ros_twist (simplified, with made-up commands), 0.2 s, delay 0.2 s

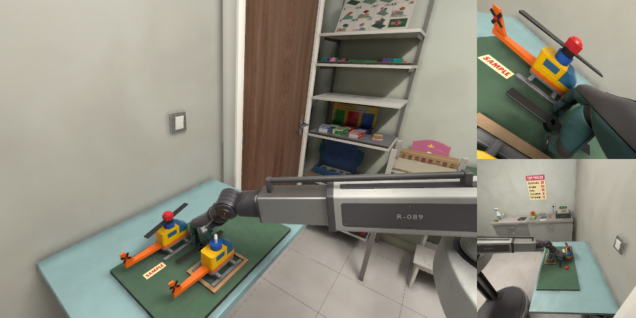R 770 72 30, 0 0 -100, 97 -23 0, 42, tips 15 19 122, 23 76 123, 6 76 123, -9 32 79, -18 32 70. Base. Camera 351 610 613, 43 -82 -37, -88 -47 2

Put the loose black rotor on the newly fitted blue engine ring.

twist: {linear: {x: 0.000, y: 0.003, z: 0.000}, angular: {x: 0.00, y: 0.00, z: 0.00}}
gripper: {position: 0.041}
thumb: {thumb_x: 0.000, thumb_y: 0.000, thumb_z: 0.000}
index: {index_x: 0.000, index_y: 0.000, index_z: 0.000}
middle: {middle_x: 0.000, middle_y: 0.000, middle_z: 0.000}
ring: {ring_x: 0.000, ring_y: 0.000, ring_z: 0.000}
little: {little_x: 0.000, little_y: 0.000, little_z: 0.000}
cmd_vel: {linear: {x: 0.000, y: 0.000}, angular: {z: 0.00}}
